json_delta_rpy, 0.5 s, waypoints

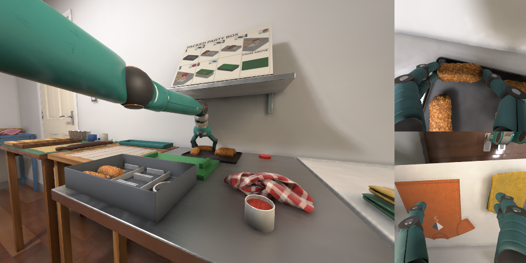R 379 -493 236, 0 0 -100, 0 100 0, 126, tips 0 -75 146, 12 74 147, -12 74 147. L 834 283 29, 57 11 -81, 14 -99 -4, 82, tips 0 50 145, 12 -48 147, -12 -49 147. Base. Head 24 4. Camera 177 37 160, 91 40 -7, 40 -92 0

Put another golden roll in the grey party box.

{"left": {"position": {"x": -0.1, "y": -0.3, "z": -4.0}, "rotation": {"roll": 0.1, "pitch": -0.2, "yaw": 0.0}, "grip": 0.49, "thumb": {"thumb_x": 0.0, "thumb_y": -7.3, "thumb_z": 0.0}, "index": {"index_x": 0.0, "index_y": 6.4, "index_z": -0.3}, "middle": {"middle_x": 0.0, "middle_y": 6.1, "middle_z": -0.2}}, "base": {"forward": 0.1, "left": 0.1, "turn_left": 0.0}}
